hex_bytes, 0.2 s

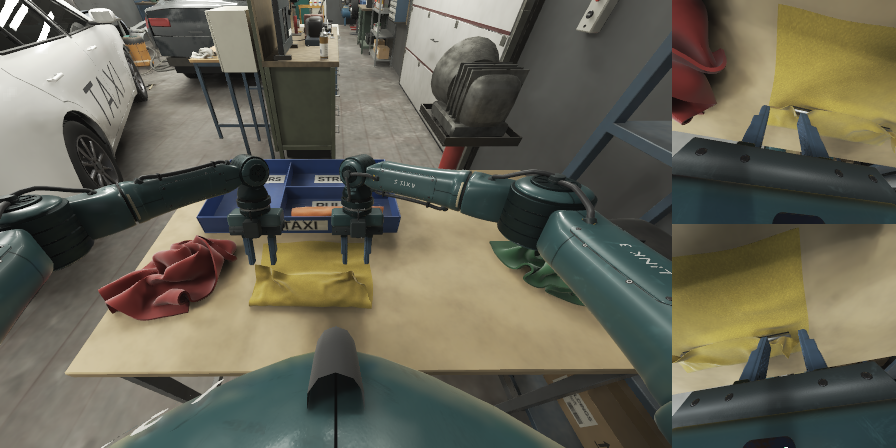R 47 469 353, 1 94 -35, 100 -1 1, 40. L -174 466 349, 1 93 -36, 100 -1 0, 40. Base. Head 0 45. Camera 526, 0 71 71, 100 0 0

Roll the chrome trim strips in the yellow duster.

85F7EF7597FD921801A2B86181174F80B92E7F0A39800800800800800
